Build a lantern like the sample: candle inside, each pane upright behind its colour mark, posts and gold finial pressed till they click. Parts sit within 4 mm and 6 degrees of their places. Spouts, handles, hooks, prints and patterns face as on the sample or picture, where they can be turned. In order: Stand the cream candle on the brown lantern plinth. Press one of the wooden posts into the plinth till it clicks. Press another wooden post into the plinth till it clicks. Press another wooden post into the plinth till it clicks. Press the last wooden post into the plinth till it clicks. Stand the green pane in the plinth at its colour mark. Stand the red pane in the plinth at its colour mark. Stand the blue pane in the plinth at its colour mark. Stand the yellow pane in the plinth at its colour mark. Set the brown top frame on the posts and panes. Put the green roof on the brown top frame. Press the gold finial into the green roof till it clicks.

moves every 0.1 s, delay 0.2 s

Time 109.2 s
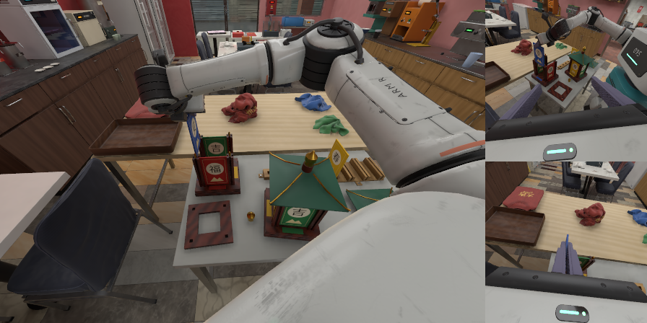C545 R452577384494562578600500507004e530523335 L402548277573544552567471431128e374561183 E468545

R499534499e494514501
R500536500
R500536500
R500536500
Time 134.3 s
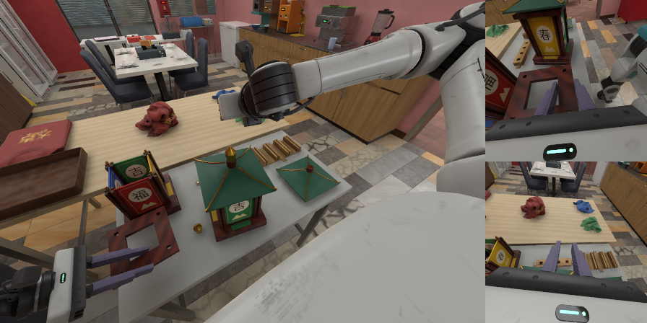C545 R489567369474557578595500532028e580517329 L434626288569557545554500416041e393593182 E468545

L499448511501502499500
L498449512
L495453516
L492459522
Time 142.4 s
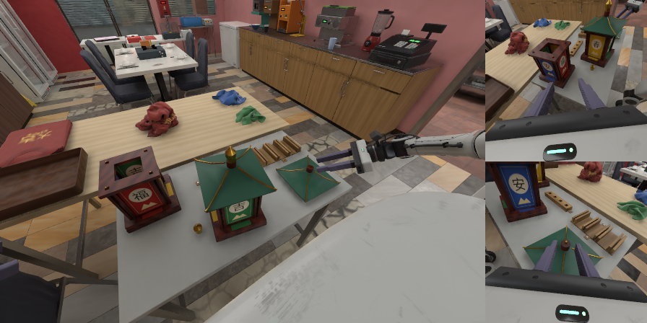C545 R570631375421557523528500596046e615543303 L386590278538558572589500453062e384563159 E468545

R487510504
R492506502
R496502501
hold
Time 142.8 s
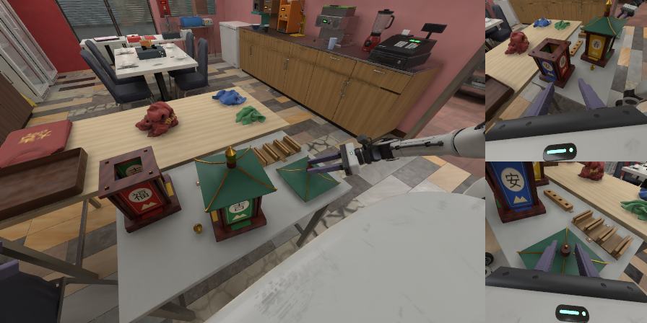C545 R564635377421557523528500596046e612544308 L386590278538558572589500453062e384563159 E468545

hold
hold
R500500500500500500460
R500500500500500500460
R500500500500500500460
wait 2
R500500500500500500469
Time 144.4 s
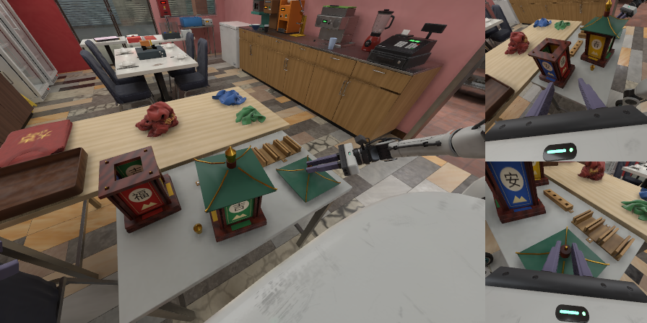C545 R564635377421557523528500596027e612544307 L386590278538558572589500453062e384563159 E468545

R495475501
R489466503
R483460504
R477457504
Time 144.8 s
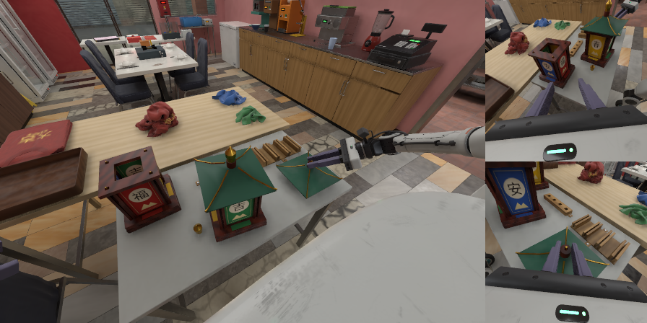C545 R562625378422558523529500596027e616543300 L386590278538558572588500453062e384563159 E468545

R473456505
R471456505
R471456505
R471456506
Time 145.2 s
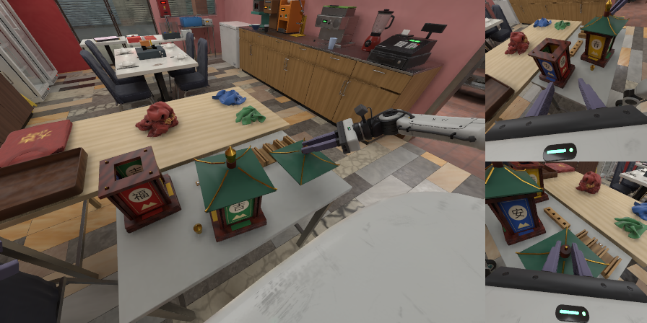C545 R550606380422558523528500596027e619541295 L386590278538558572589500453062e384563159 E468545

R471456506
R471456505
R470456505
R469459505
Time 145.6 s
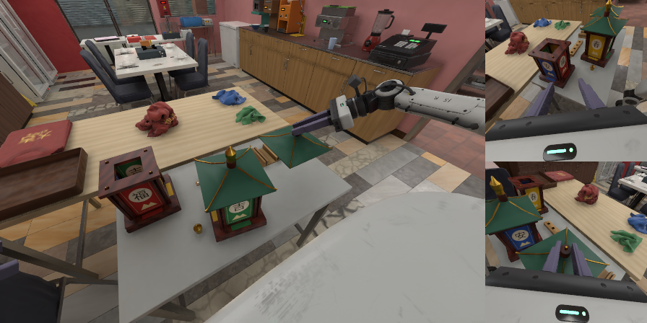C545 R538586382422558523528500596027e618540297 L386590278538558572589500453062e384563159 E468545

R467463504
R462470501
R457478498
R453484496
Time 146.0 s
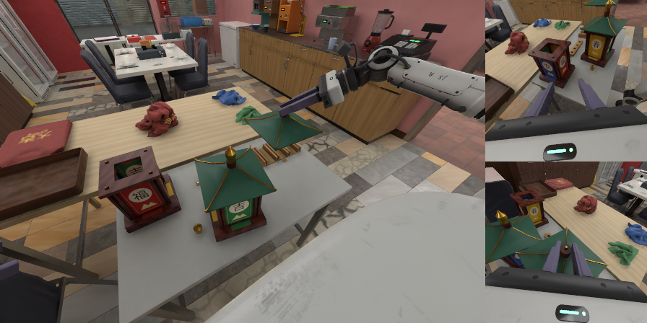C545 R522570384422558523528500596027e614539304 L386590278538558572589500453062e384563159 E468545

R450489494
R448492493
R448492493
R449492494e475494524 Le500500500
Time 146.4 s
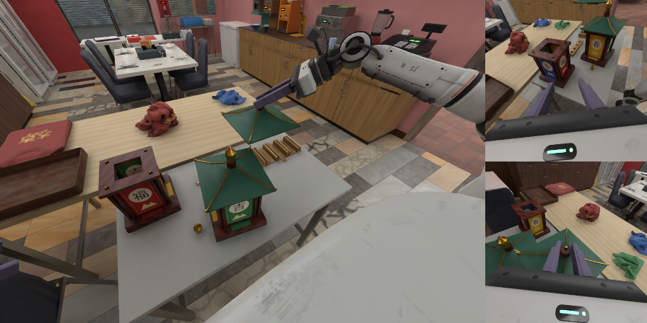C545 R503566382422558523528500596027e609539311 L386590278538558572589500453062e384563159 E468545

R449492493500499501500
R449492492
R450494492
R450497490
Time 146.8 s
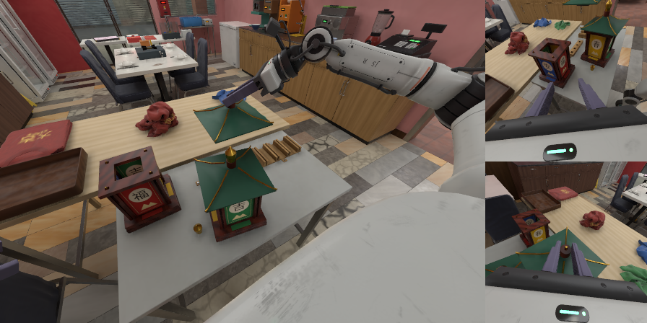C545 R477562378421557522528500596027e594537325 L386590278538558572589500453062e384563159 E468545

R450501488
R451504486e464492516
R452506484
R452507482
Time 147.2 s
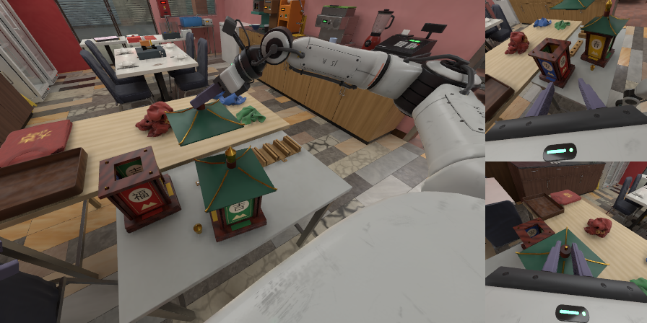C545 R454562373421557522528500596027e578534333 L386590278538558572589500453062e384563159 E468545

R453509481500499500500
R453509480
R454509479
R455508477e459497503
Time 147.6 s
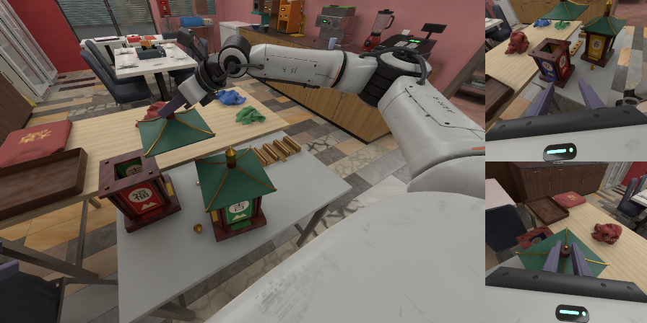C545 R436566366421557522527500596027e565533337 L386590278538558572589500453062e384563159 E468545

R455508477e459496500
R455508477
R458510478
R465511482
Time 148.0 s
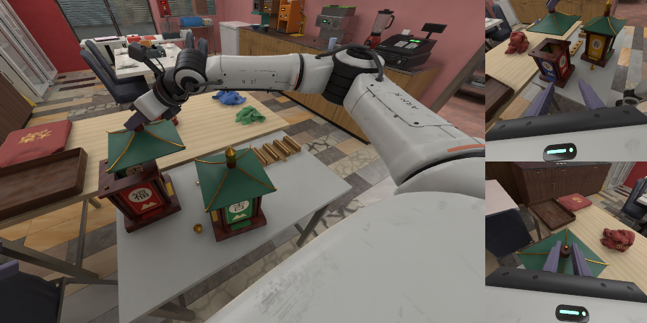C545 R412570354421557522527500596027e541532338 L386590278538558572589500453062e384563159 E468545

R474513487
R485514492
R493513496
R498510499
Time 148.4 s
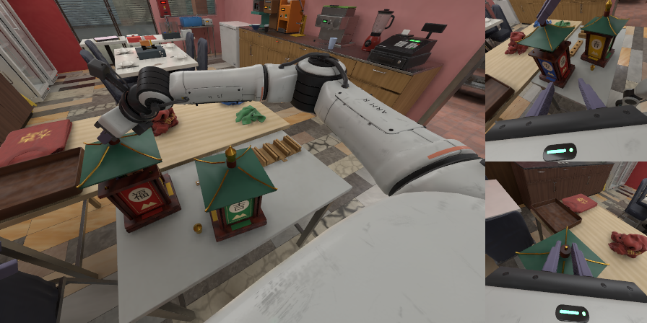C545 R401575348421557522527500596027e530534336 L386590278538558572589500453062e384563159 E468545

R500506500
hold
R501500500
hold
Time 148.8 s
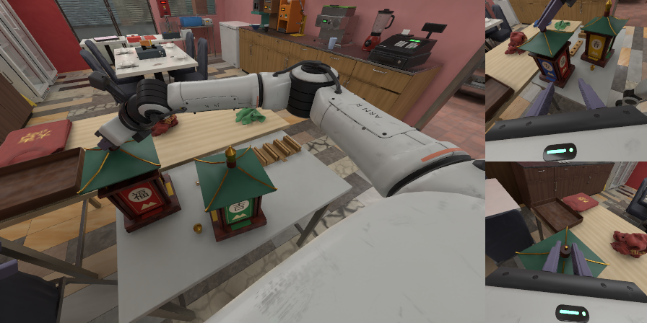C545 R399579347421557522527500596027e528537336 L386590278538558572589500453062e384563159 E468545

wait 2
R501501499
R501503498500499500500
R501507498
R501509498
R500510499
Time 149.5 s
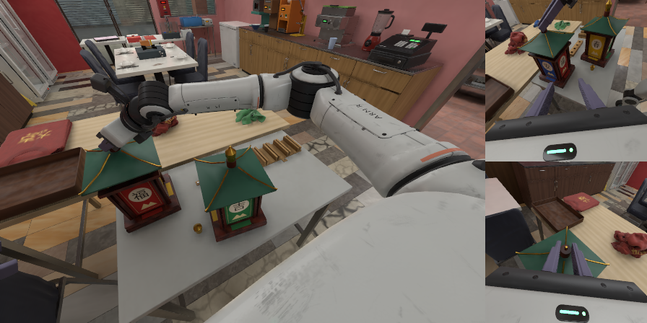C545 R400581347421557521526500597027e528538336 L386590278538558572589500453062e384563159 E468545

R500510500
R500508499
R500505499
hold
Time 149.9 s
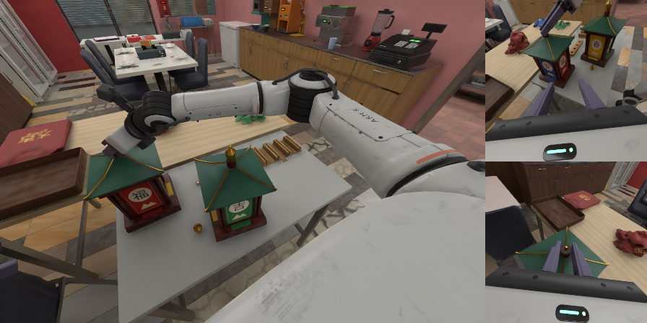C545 R400585347421557521526500597027e528540336 L386590278538558572589500453062e384563159 E468545

hold
R500501500501500500519
Re500497500
R500501501500500500500
hold
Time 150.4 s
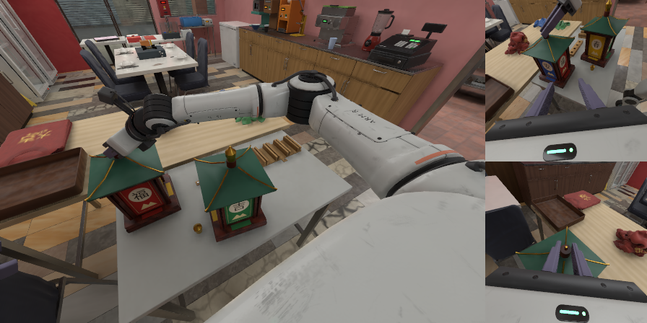C545 R400586346421557521526500597027e528541336 L386590278538558572588500453062e384563159 E468545

hold
hold
hold
hold
R503498499 L504503502500501500486
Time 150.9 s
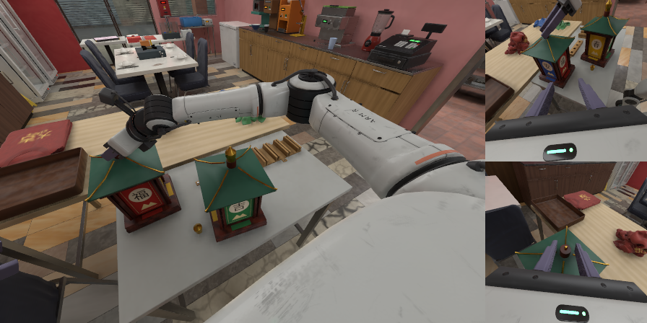C545 R400586347421557521526500597046e528541336 L386590278538558572589500453062e384563159 E468545

R507495498 L510508505
R512491497 L519515509500502500500
R518488496 L527521512
R526485496 L533527515501503500500
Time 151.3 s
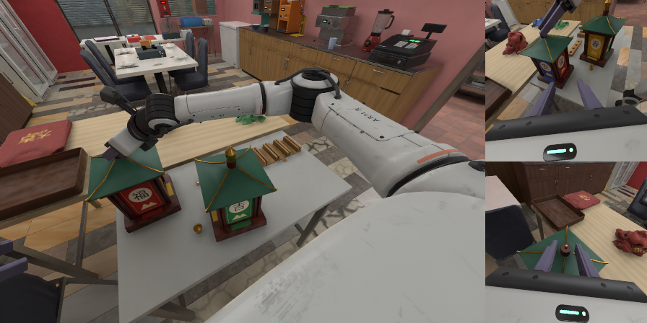C545 R403584346421557522526500597046e531540337 L391594280540558571588500452048e384564160 E468545

R533484498 L538530517501504500500
R540486501500501500500 L540531519500504500500
R545489504e543490501 L540532518500504500500
R548490507500502500500 L539532518500503500500
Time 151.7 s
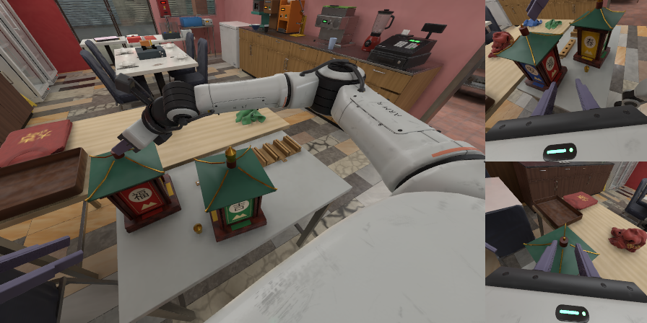C545 R415578345421557522526500596046e541537338 L405605287543557570585500448048e384570164 E468545

R550492508499503499500 L539532517500503500500
R551492510499503499500 L539531518500504500500
R551493511500503500500 L539532518500504500500
R551493510500503500500e549498484 L540532518500503500500
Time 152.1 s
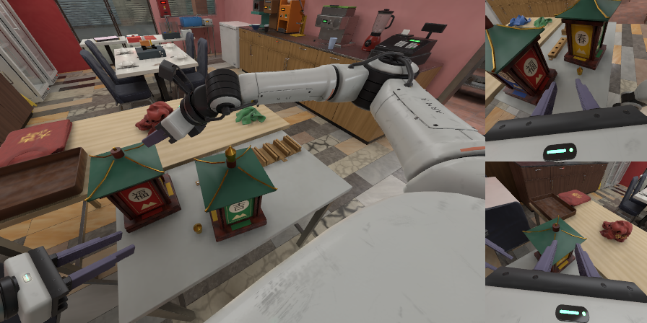C545 R436573348422557525530500595046e561534338 L423619295547557568582500443048e388583173 E468545

R551493509499502500500e548496480 L539531518500503500500e523527523
R551493508499502500500 L536530517500503500500
R551494507500502499500 L532528516500503500500
R551493506500501499500 L524521515
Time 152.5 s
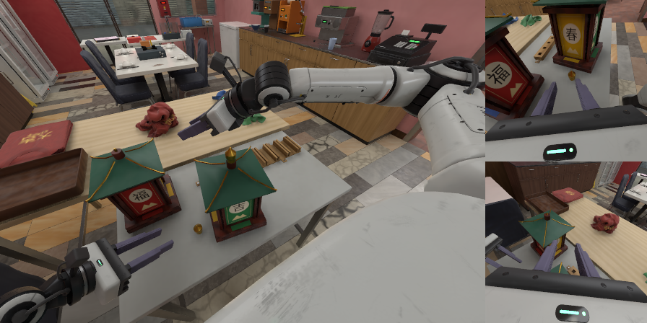C545 R462570353423557528535500594046e589535328 L442636304551557565578500438048e399599186 E468545

R551495505500501500500 L517515513
R551497504500502500500 L510510509
R550500502 L505505505
R545503500499502499500 L502502502
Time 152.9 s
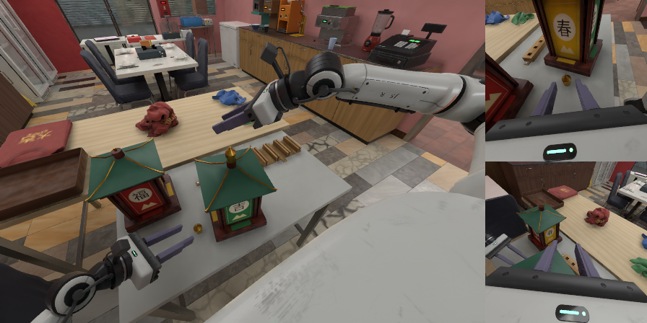C545 R482568355423556530537500593046e604537317 L450643310552557564577500437048e404604192 E468545

R537505499
R525505498500501500500
R515503499
R507501500
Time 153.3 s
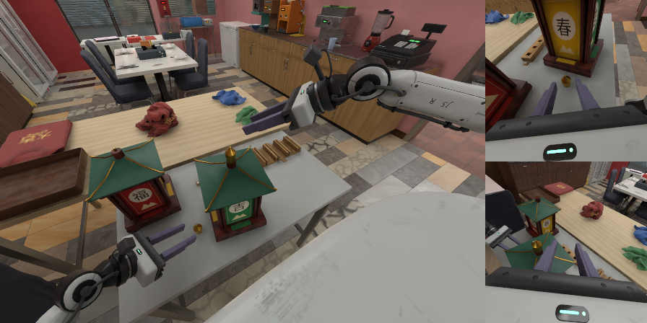C545 R502569355424557532539500592046e618541297 L451644311552557564577500437048e405605193 E468545

R502501500
hold
R500500500
hold
L501502502499501500500
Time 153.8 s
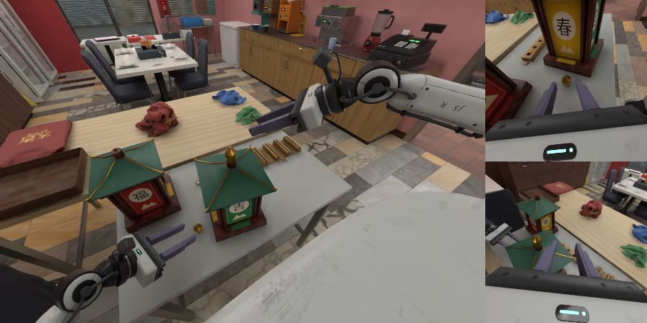C545 R504570355424557532539500592046e619541295 L451644311552557564578500437048e405605193 E468545

L503505504
L507508508
L510511512500500501500
L512512515
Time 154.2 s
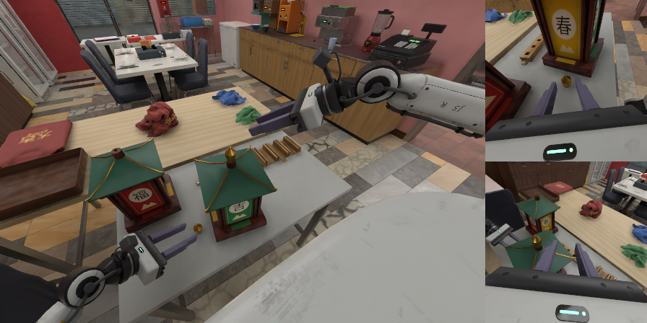C545 R504570355424557532539500592046e619541295 L452645312553557563577499436048e405605195 E468545

L512512514
L508510511
L505506506
L503503502
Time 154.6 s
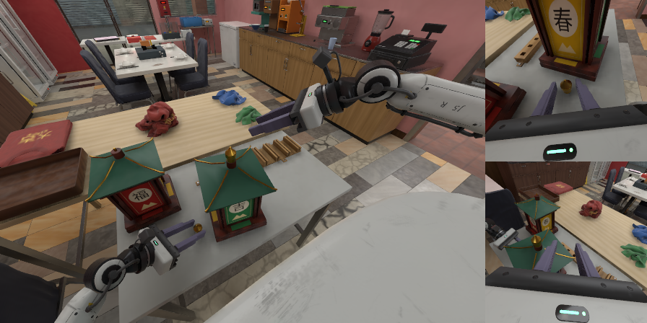C545 R504570355424557532539500592046e619541295 L457650318552558563577500436048e409608201 E468545

hold
L500500500
hold
L500500500500500500460
L500500500500500500460
L500500500500500500460
hold
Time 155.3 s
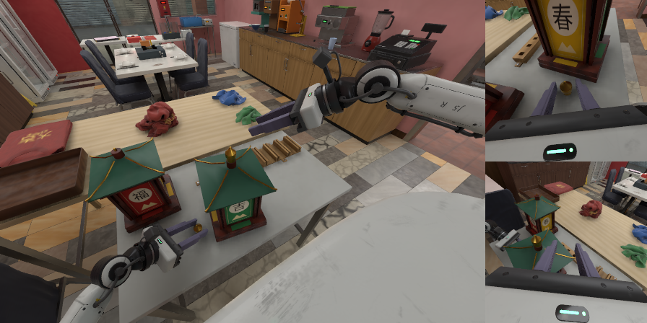C545 R504570355424557532539500592046e619541295 L458652319552558563577500436048e411608203 E468545

L500500500500500500471
hold
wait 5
L500496500
L499491500
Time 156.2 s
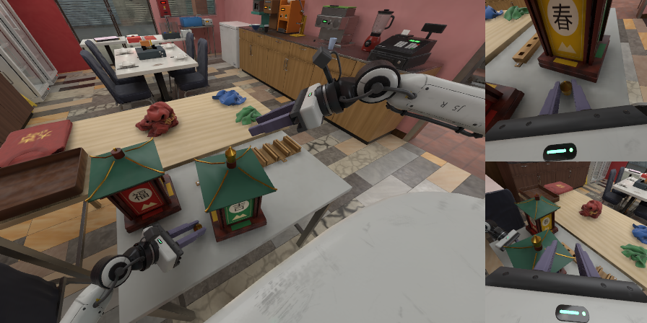C545 R504570355424557532539500592046e619541295 L458652319552558563577500436028e411608203 E468545

L498482501
L497473501
L493464502500499500500
L488456503
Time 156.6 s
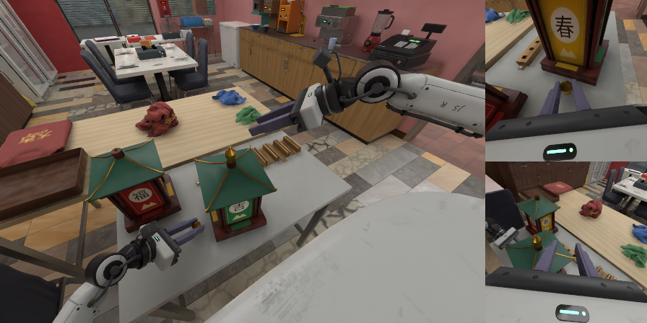C545 R504570355424557532539500592046e619541295 L458646319552558563577500436028e410608203 E468545

L485452504500498499500
L483450505500498499500
L482449505500498500500e486489513
L482449505500498500500
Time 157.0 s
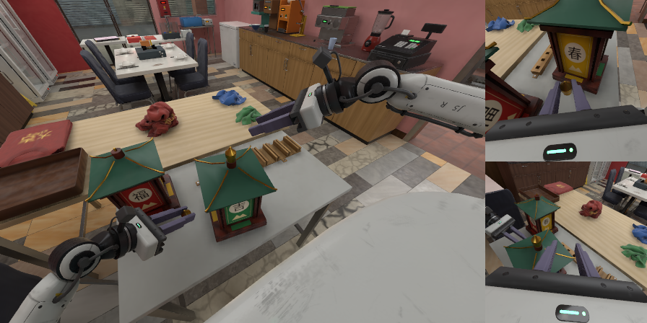C545 R504570355424557532539500592046e619541295 L451623321550558564579500439028e402602206 E468545

L482450506500498500500
L480451507500497500500
L477453509500495500500
L474455512501494500500
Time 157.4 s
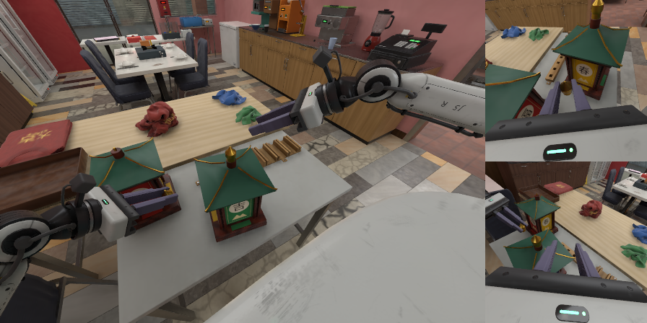C545 R504570355424557532539500592046e619541295 L442600323548558566581500442028e395595213 E468545

L470458516501492500500
L467461519500490500500
L465467523500489500500
L463473526500489500500
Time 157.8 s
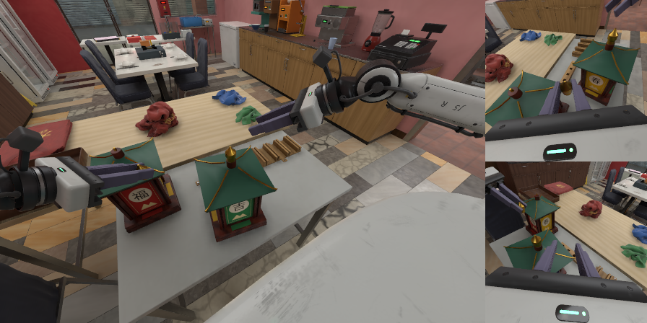C545 R504570355424557532539500592046e619541296 L429581330539558572588500452028e390586222 E468545

L461479529501489500500
L460485530501489500500e501486519
L465493527500490500500e503490516
L473499521500493501500
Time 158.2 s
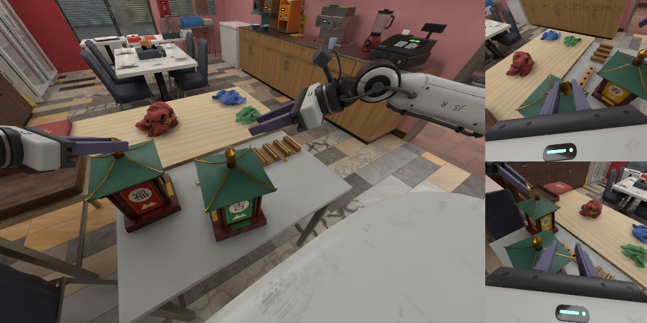C545 R504570355424557532539500592046e619541296 L412572342528558577594499467028e389578231 E468545

L484506513501496501500
L492510506501497500500
L497510502
L499506500
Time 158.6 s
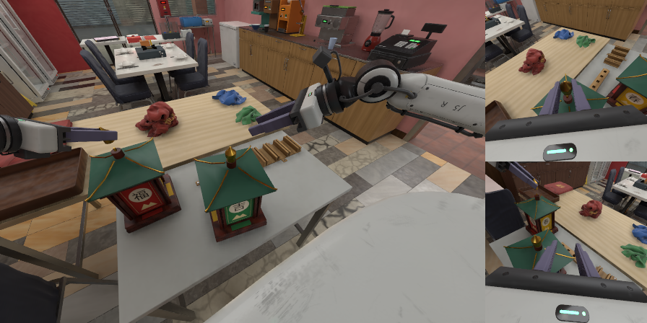C545 R504570355424557532539500592046e619541295 L404573349521557579597500474028e389577233 E468545

L500503500
L500501500
hold
hold
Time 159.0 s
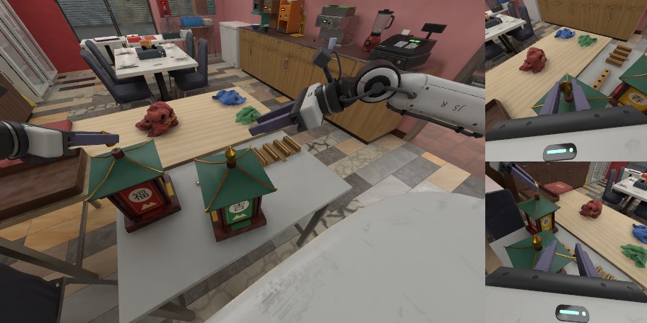C545 R504570355424557532539500592046e619541296 L403575349521557579597500475028e390578233 E468545

hold
L500503499
L500506499
L501510500499501500500
L501511500
L500510500
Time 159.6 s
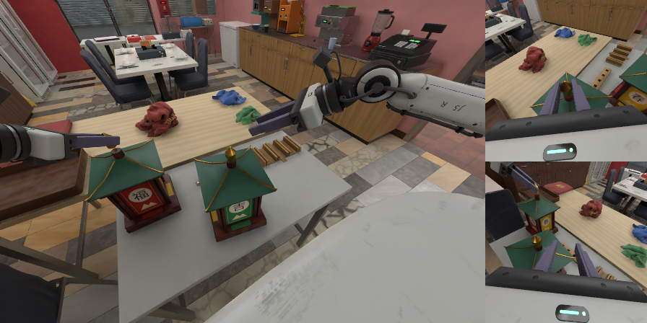C545 R504570355424557532539500592046e619541296 L403577349521558579597500474028e390578232 E468545

L499507500
hold
L500502500
hold
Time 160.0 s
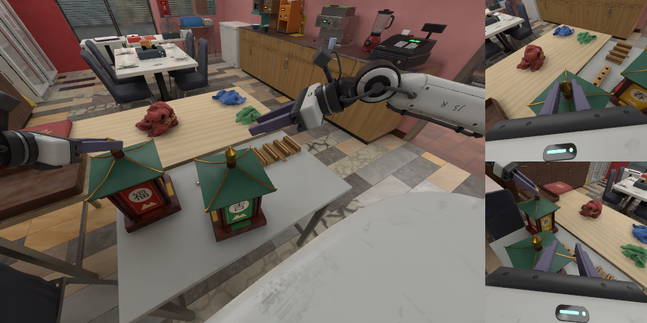C545 R504570355424557532539500592046e619541296 L404581349522558579596500474028e390580231 E468545

hold
L500506500
L500510500
L500514500
L500518500
hold
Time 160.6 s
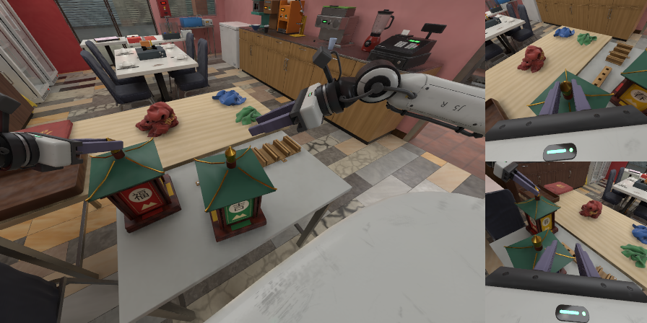C545 R503570355424557532539500592046e619541296 L403581349522556580597500474028e390581231 E468545

hold
L500521500
L500524500
L500526500
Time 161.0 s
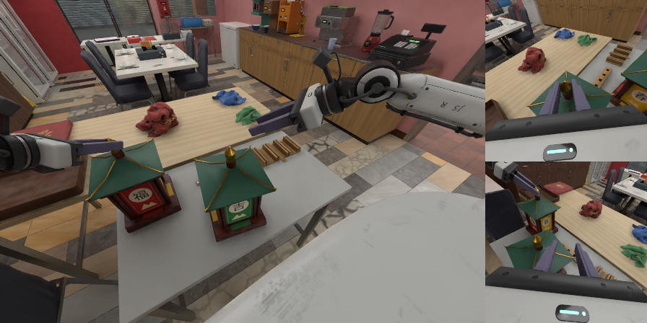C545 R503570355424557532539500592046e619541296 L403581349522555581597501474028e390582230 E468545

L500528500495500501500
hold
hold
L500525500
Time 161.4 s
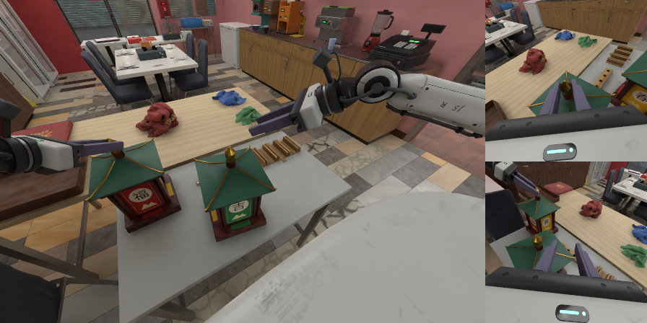C545 R503570355424557532539500592046e619541296 L403581350521553582597501474028e390582230 E468545

L500522500
L500515500
L500508500
L500504500
L500501500
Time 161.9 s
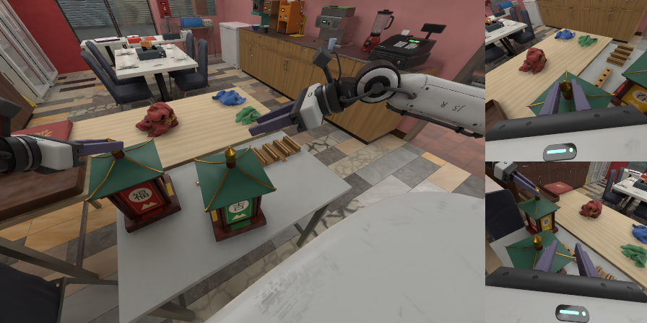C545 R504570355424557532539500592046e619541296 L403581349521556580597501474028e390581230 E468545

L500500500
hold
hold
L500500500500500500520
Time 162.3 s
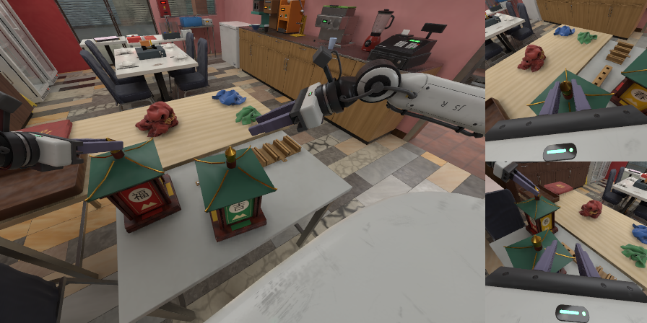C545 R504570355424557532539500592046e619541296 L404581349521558579597500474028e390580231 E468545

hold
hold
hold
hold
hold
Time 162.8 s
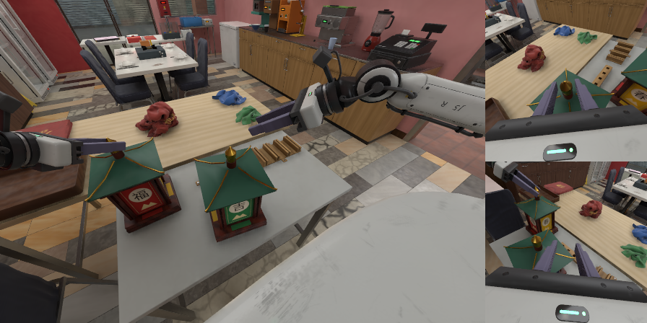C545 R504570355424557532539500592046e619541296 L404581349521558579597501474048e390580231 E468545

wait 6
L499498497500500500532
L498496493
L497491487
L495487481e494499490
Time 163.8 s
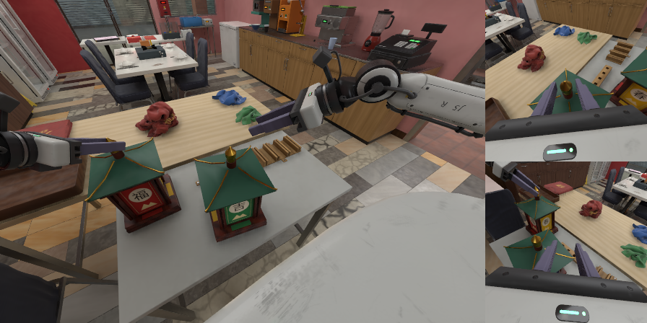C545 R504570355424557532539500592046e619541295 L403580347521558579597500474048e389580230 E468545

L493482474e492498486
L491477469
L490474465
L490473463
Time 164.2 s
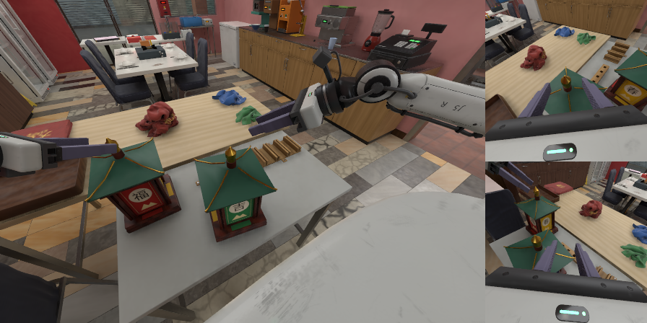C545 R504570355424557532539500592046e619541295 L400572336521558579597501474080e385579223 E468545

L490474465
L492477469
L494484478
L496491487
